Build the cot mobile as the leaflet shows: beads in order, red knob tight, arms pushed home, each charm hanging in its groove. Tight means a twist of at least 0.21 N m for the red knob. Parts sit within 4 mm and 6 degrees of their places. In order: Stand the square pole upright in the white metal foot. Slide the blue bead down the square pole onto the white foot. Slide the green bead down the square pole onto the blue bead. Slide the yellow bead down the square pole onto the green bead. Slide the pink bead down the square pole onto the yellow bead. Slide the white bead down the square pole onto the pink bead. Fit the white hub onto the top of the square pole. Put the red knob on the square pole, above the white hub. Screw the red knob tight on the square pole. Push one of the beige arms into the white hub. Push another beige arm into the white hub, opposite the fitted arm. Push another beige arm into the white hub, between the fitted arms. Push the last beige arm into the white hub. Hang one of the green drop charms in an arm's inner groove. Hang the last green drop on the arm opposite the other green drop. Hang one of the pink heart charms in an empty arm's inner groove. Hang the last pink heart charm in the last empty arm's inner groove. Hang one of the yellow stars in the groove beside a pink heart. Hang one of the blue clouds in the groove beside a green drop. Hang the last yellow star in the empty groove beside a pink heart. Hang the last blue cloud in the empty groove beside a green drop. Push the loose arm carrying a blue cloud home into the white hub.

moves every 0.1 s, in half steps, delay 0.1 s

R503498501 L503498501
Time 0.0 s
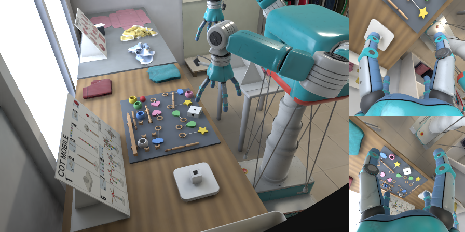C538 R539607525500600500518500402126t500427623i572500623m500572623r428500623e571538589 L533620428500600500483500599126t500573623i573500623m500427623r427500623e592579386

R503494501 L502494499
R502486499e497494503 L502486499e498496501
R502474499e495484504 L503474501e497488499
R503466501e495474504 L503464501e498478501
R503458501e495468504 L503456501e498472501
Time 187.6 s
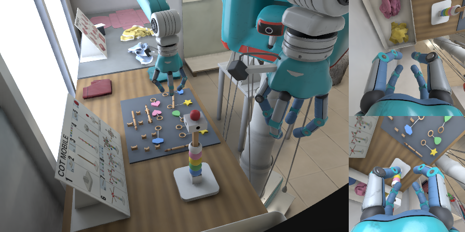C538 R493612429500600499600500509040t500473623i527500623m500527623r473500623e470531492 L545567328500600500426500568030t500522623i522500623m500478623r478500623e607530361

R461572577500522500500
R461570577500522500500
R459572578500524500500
R459570578500524500500
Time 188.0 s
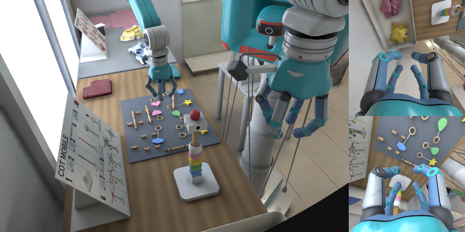C538 R484629446500600499600500492040t500473623i527500623m500527623r473500623e465537505 L545567328500600500426500568030t500522623i522500623m500478623r478500623e607530361

R461570577500522500500
R461570577500522500500
R461572577500522500500
R461572577500524500500e497530546
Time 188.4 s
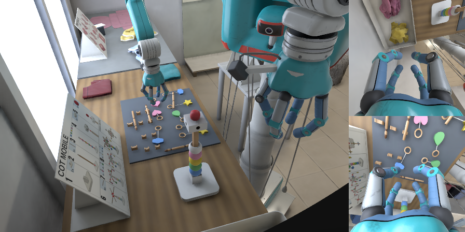C538 R475645463501600499597499474040t500473623i527500623m500527623r473500623e463544517 L545567328500600500426500568030t500522623i522500623m500478623r478500623e607530361

R460570575498524501500e500530538
R460568575499522503500
R466562569501518502500
R471550557500516500500
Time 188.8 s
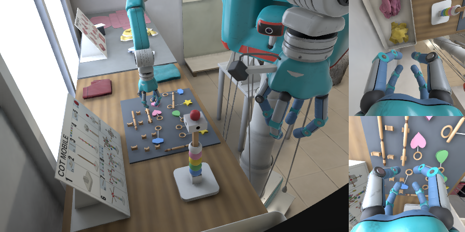C538 R466661479500600499591500458040t500473623i527500623m500527623r473500623e463552527 L545567328500600500426500568030t500522623i522500623m500478623r478500623e607530361

R478536541500512500500
R486524528500508500500
R494510515500504500500
hold
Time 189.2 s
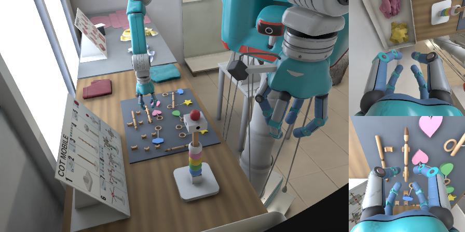C538 R462669487501600499587499451040t500473623i527500623m500527623r473500623e463556531 L545567328500600500426500568030t500522623i522500623m500478623r478500623e607530361

hold
R500498500
hold
R503500501t500504500i496500500m500496500r504500500
R503514501t500505500i495500500m500495500
R500532500r505500500
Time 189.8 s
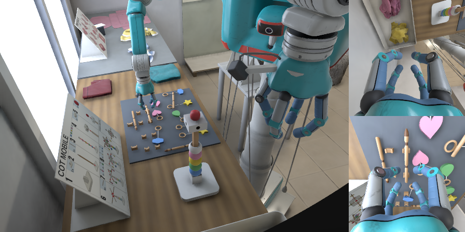C538 R461669487500600499587499451039t500474623i526500623m500526623r474500623e463557531 L545567328500600500426500568030t500522623i522500623m500478623r478500623e607530361

R498544501500502500500t500504499i494500498m500494498r506500498
R498548501t500501500i499500500m500499500r502500500e504536473
R500540500501500502500e504530475
R500528500
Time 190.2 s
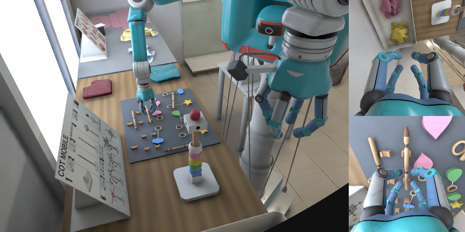C538 R461679487501600499587499450028t500479623i521500622m500520622r479500622e464564527 L545567328500600500426500568030t500522623i522500623m500478623r478500623e607530361

R501514502
hold
hold
hold
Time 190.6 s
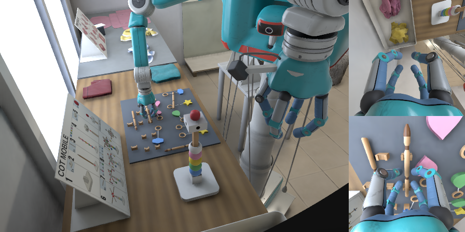C538 R461683487500600499587500450030t500479623i522500623m500521623r478500623e464567525 L545567328500600500426500568030t500522623i522500623m500478623r478500623e607530361

Rt500505500i495500500m500495500r505500500
hold
Rt500505500i495500500m500495500
Rt500505500i495500500m500495500r505500500
Rt500505500i495500500m500495500r505500500
